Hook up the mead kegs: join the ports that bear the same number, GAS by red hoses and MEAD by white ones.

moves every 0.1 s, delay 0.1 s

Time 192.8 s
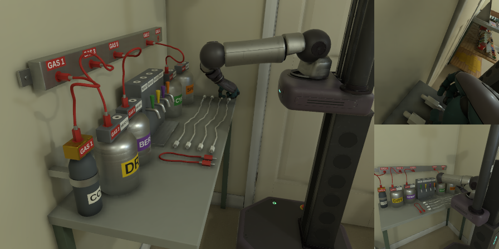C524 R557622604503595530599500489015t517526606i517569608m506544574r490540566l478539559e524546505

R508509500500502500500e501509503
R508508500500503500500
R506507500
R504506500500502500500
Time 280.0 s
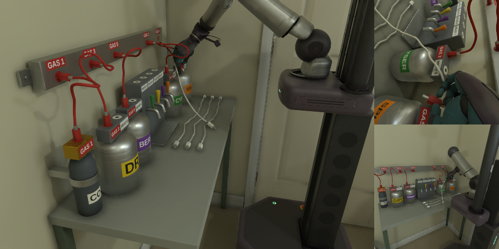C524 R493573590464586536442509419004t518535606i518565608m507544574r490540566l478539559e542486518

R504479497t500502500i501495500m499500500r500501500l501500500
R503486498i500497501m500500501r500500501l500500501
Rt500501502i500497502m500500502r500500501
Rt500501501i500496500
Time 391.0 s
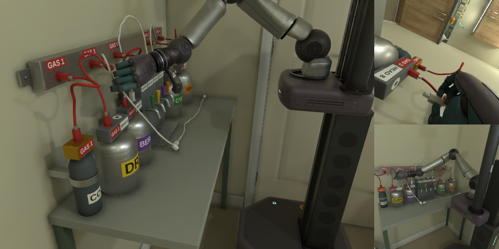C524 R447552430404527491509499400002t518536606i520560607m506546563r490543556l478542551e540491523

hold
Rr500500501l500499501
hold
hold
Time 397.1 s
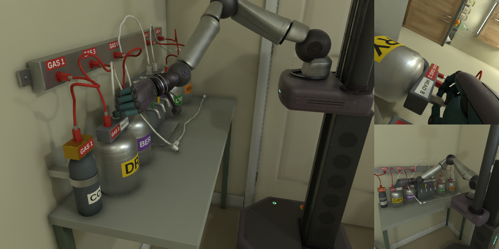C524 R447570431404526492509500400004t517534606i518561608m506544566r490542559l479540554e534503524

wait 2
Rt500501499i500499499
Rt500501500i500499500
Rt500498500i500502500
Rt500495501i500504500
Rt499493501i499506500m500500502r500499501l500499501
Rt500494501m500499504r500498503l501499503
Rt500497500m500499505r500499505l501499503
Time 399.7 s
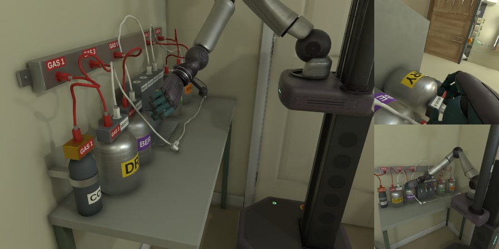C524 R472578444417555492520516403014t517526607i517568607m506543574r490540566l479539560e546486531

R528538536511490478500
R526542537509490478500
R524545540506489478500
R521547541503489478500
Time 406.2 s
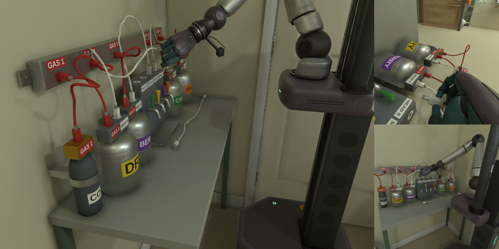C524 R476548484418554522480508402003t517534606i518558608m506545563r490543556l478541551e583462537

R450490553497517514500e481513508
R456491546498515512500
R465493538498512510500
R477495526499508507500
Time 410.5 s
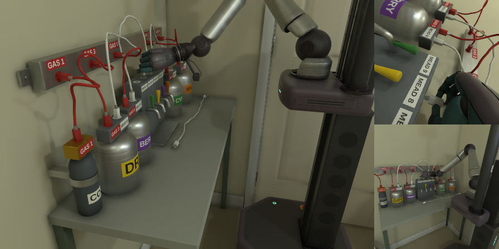C524 R457559506415535539457496410003t517534606i518558608m506545563r490543556l478541551e565478547

R504512505
R504512506
R504512505t505525482i507473480
hold
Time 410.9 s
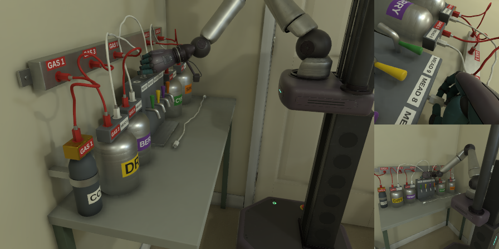C524 R457560506415535539458498409002t516536605i518560608m506545563r490543556l478541551e565479547

hold
hold
R502511506
R502513506501500498500
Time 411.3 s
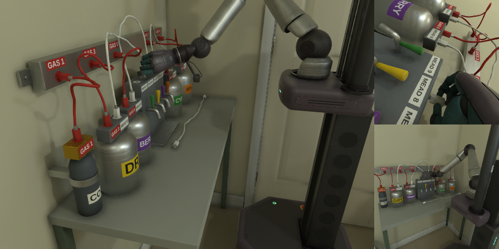C524 R458561506415535539458498409001t516537605i518561608m506545563r490543556l478541551e565479547

R502514507
R502514508
R502513507
hold
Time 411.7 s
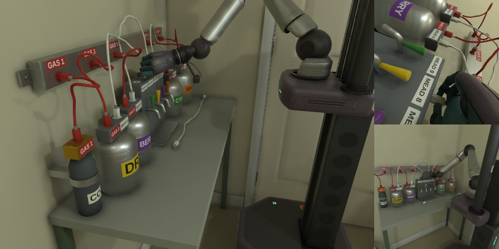C524 R457562506415535539458499409001t516538604i518562608m506545563r490543556l478541551e564480548

hold
R502507503
R501504500
R501501498
R500498497
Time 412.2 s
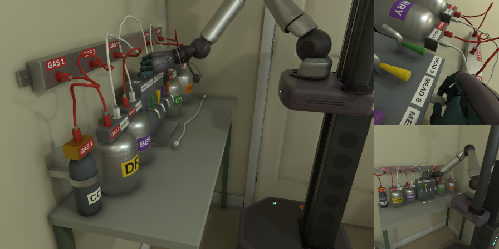C524 R457562506415536539457499410001t516537604i518562608m506545563r490543556l478541551e564479547

R500497497
R501496497
R501497498
hold
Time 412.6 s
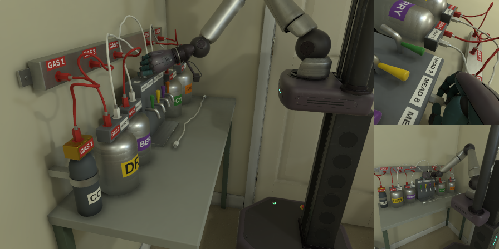C524 R457561506416536540457500410002t518536605i518561608m506545563r490543556l478541551e565478546

hold
Rt501514492i503484492
Rt499500500i500499500
R501498499t500498500i499502500
Rt500497499i499504499
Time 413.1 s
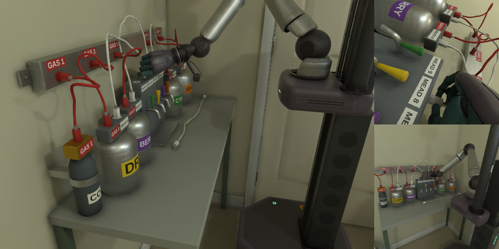C524 R457561506415536540458500409004t518534606i518561609m506545563r490543556l478541551e565478546

Rt500492501i499507499m500499503r500499502l500499502
Rt499492501m500499506r500498504l500499504
Rm500500506r500499503l500499503
Rt499499500i500501500m500500506r500499506l501498503
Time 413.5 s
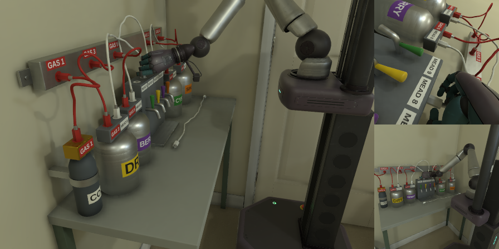C524 R457561505415536539458500409015t518526607i517568608m507544567r490541559l478540554e564478545

Rt500501500i500499500m500499505l501498503
R501500502i500499500m500499504r500499505
R502500502l500500502
R503500501
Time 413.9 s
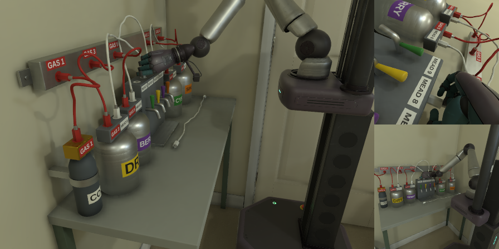C524 R457561505415536540458500409014t517526607i517567608m506544573r491540565l479538558e564478545

R509499499l500500501
R517497496l500500501e507494500
R528495497498502499500e515488499
R539495502495504496500l500501501
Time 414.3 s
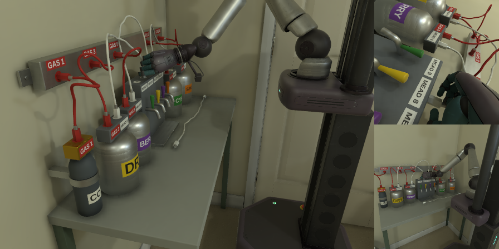C524 R460561505415536540458500409014t517526607i517567608m506544574r491540566l479538559e565477546

R548496512491507493500
R555498523488510490500
R559499531486513488500
R562501535484514487500e558476503
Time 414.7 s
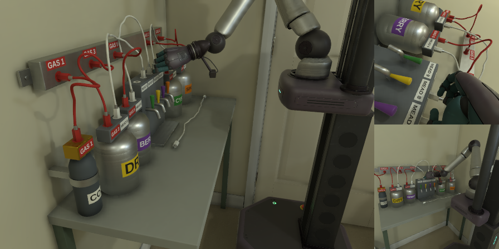C524 R474560509421545542451495413014t517526607i517567608m506544574r490540566l478539560e575471545

R562501537484515487500e561479503
R562503537483515486500
R557507538484516487500
R552513539484516487500
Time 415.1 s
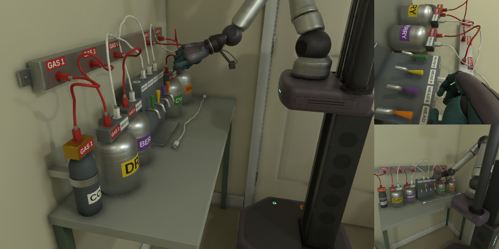C524 R494561519435563543437488424014t517526607i517567608m506544574r490540566l478539560e593464546

R545521540485517488500
R539527541485518488500
R534531542486519489500
R532533543486519489500
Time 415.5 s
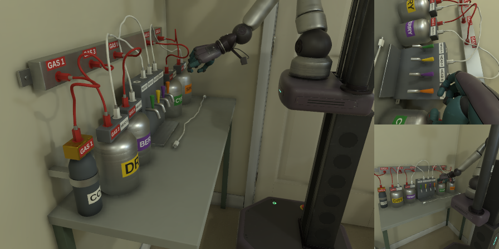C524 R509568531452577542422485439014t517526607i517567608m506544574r490540566l478539560e607463548

R530535542486519489500
R526536542487520490500e506515521
R518538541487521490500
R509540540488521491500
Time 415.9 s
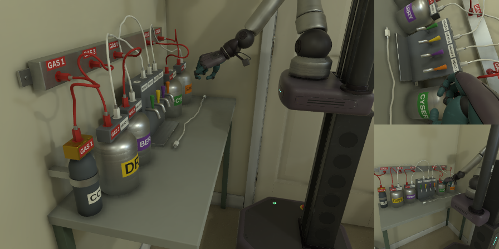C524 R518579544469587537410486458014t517526607i517567608m506544574r490540566l478539560e611467554

R501542539488521492500
R496544538488522493500
R493545538488522493500
R492545538488522493500
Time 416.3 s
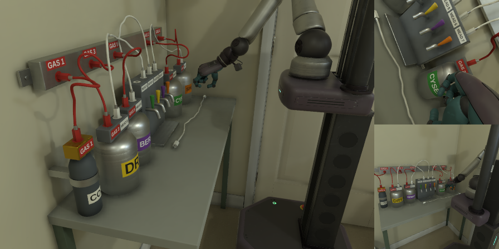C524 R519593556484594530402489482014t517526607i517567608m506544574r490540566l478539560e605474561

R492545538489522493500
R492544537489522493500
R493539533491519494500
R494531526492516495500
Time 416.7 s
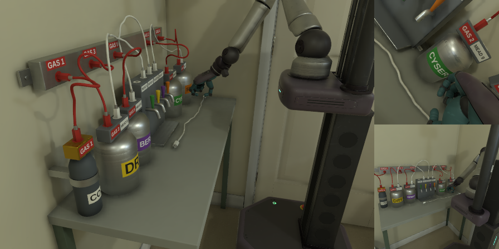C524 R517607568497598520400496506014t517526607i517567608m506544574r490540566l478539560e595482567

R496521518495511497500
hold
R500505504
hold
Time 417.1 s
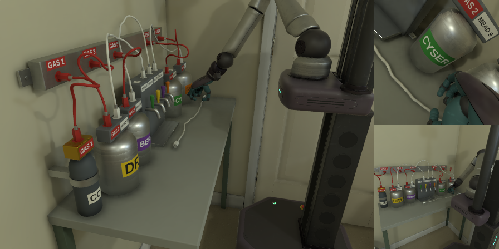C524 R516614573502599514402500518014t517526607i517567608m506544574r490540566l478539560e589487569

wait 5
R500499499
hold
hold
hold
R500508495t500502500e500509507
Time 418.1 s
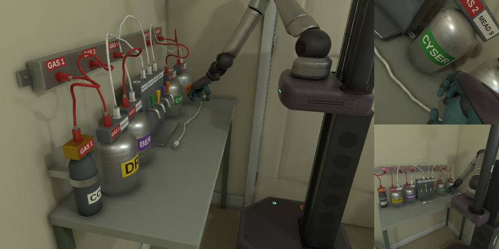C524 R516614573503599514402500518014t517526607i517567608m506544574r490540566l478539560e588487569

R500516492t500506498i501494498m500500499r500500499l500500499
R500523489t500503500i500497500m500500501r499500500l501500500
R500526490500499500500t500508497i501492497m500500499r500500499l501500499
R500524492t500499501i500500501m500500501r500500501l500500501
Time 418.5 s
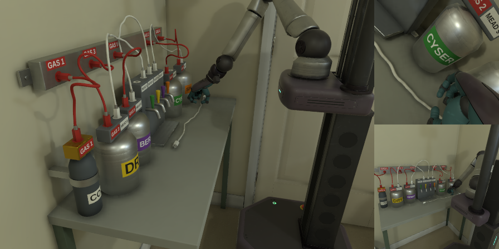C524 R516618572503599514402500518008t517530606i518564607m507544573r490540565l479539559e587491572

R501522495t501505498i501494498m500500499r500500499l500500499
R501516497t500496502i499504502m500500501r500500501l500500501
R501512498t500497501
hold
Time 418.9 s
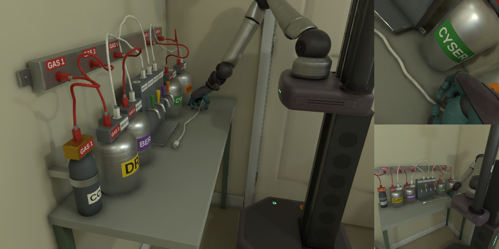C524 R516625570503599514401500517003t518533605i518560606m507543573r490540565l479539559e586498575

Ri500501500
hold
Ri500501501
R501501499
hold
Rt500505500i500497501
Ri500496501
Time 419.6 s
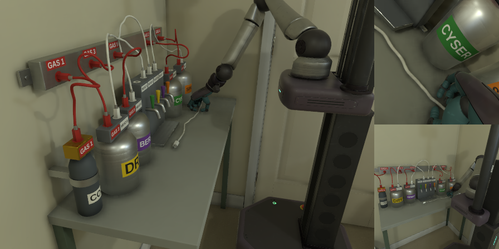C524 R516626570502599514401500517009t518530606i518564607m507543574r490540566l479539560e586499576

hold
Ri500496501
Rt500501500i500496501
Rt500502500i500496501
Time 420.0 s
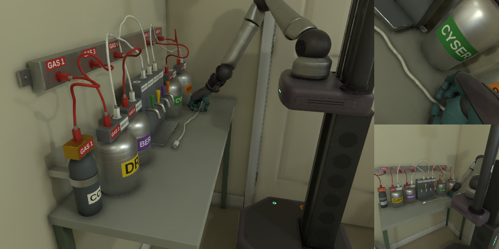C524 R516626570502599514401500517002t518535606i518560607m507543574r490540566l479539560e586500576

Rt500502500i501496501
Rt500503500i501496501
Ri500496501
Rt500503500i500496500
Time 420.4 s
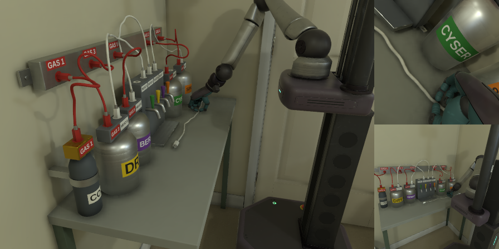C524 R515626570502599514401500517000t518537606i519555607m507543574r490540566l479539560e586499576

Rt500504500i500496500
Ri501495500
Rt500501499i500499500
Rt501504497i501496498m500500499r500500499l500500499
Rt501508495i501493496m500500497r500500497l500500497
Rt501510495i502491496l501500497
Rm500500497r500500497
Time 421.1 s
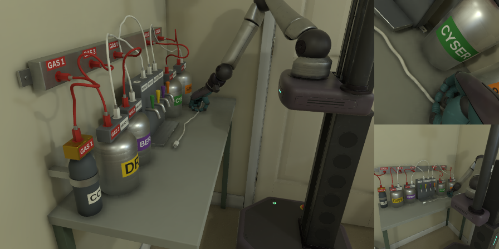C524 R515626570502599514401500517000t518538607i519554608m507544573r490540565l479539559e586499576

Rm500500497r500500497l501501497
Ri498492496m500500497r500500497
Ri497493496m500500497r500500497l500500498
Rm500500497r500500497l500500498
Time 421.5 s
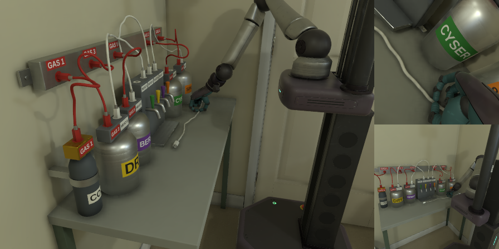C524 R516626570502599514401500517000t519538607i523553608m507544569r490540561l479540555e586499576

Rm500500497l500500498
R501501501m500500497r500501498l500501498
R502497500m500500497l500501498
R503492499m500501498r499501499
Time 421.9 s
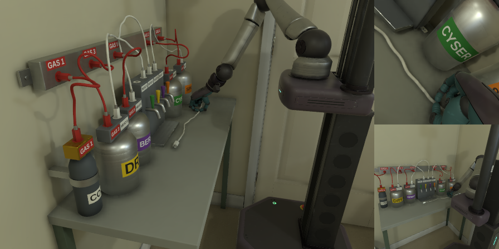C524 R516626569502599514401500517000t517538607i519553608m507544565r491540558l479540553e586499576

R505484497r499501499l500501499
R505478496m500501499
R505478496t501507496i501494497r500501499
R504482496t501505497i501496498r500502499
